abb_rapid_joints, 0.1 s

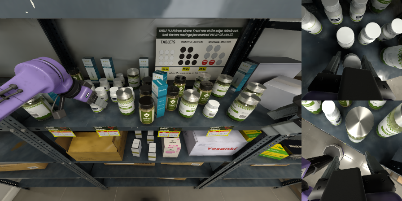R joints 148 98 83 119 -5 -148 53, 338 -392 1291, 33 23 -92, 65 -76 4, 81. L joints 107 70 106 120 -49 -107 64, 477 240 1253, 47 -19 -86, -37 -93 0, 65. Torso joints 826. Base. Head 0 40. Camera 135 0 1552, 77 0 -64, 0 -100 0
T_ROB_R: MoveAbsJ [147.8,97.5,82.9,119.5,-4.8,-147.9,52.7], vmax, fine, tool0;
T_ROB_R: g_MoveTo 81.5;
T_ROB_L: MoveAbsJ [107.4,70.5,105.7,119.7,-49.3,-107.1,64.0], vmax, fine, tool0;
T_ROB_L: g_MoveTo 64.6;
Set_torso [826.0];
Set_base [0.0,0.0,0.0];
Set_head [0.0,40.0];

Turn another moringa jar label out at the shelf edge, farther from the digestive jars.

T_ROB_R: MoveAbsJ [147.6,96.6,82.4,119.1,-5.2,-147.9,52.2], vmax, fine, tool0;
T_ROB_L: MoveAbsJ [107.8,71.3,105.8,120.6,-48.5,-107.5,64.3], vmax, fine, tool0;
Set_base [0.1,0.0,0.0];
